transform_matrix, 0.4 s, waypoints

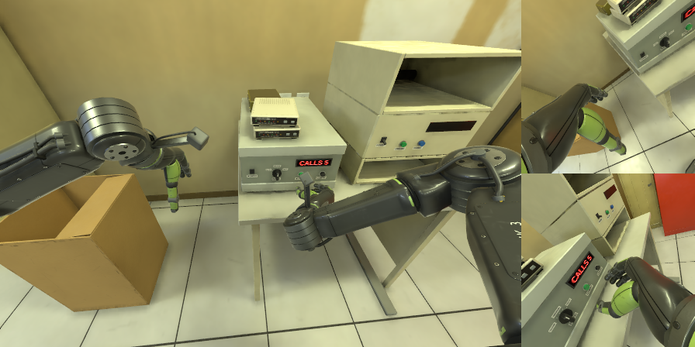R 548 -194 128, 91 13 -39, 12 -99 -6, 44, tips 15 17 125, 21 76 125, 4 76 126, -13 76 122, -28 78 109. L 471 148 226, 0 0 -100, -100 0 0, 96, tips 15 12 123, 21 -106 124, 4 -106 125, -13 -107 122, -28 -104 102. Camera 109 -7 533, 79 -7 -61, -9 -100 0
right matrix: 0.392 0.118 0.912 0.548 -0.006 -0.991 0.131 -0.194 0.920 -0.057 -0.388 0.128; gripper: 0.044; thumb: 0.015 0.017 0.125; index: 0.021 0.076 0.125; middle: 0.004 0.076 0.126; ring: -0.013 0.076 0.122; little: -0.028 0.078 0.109
left matrix: -0.001 -1.000 -0.002 0.471 -1.000 0.001 0.000 0.148 0.000 0.002 -1.000 0.226; gripper: 0.096; thumb: 0.015 0.012 0.123; index: 0.021 -0.106 0.124; middle: 0.004 -0.106 0.125; ring: -0.013 -0.107 0.122; little: -0.028 -0.104 0.102

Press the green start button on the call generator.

done
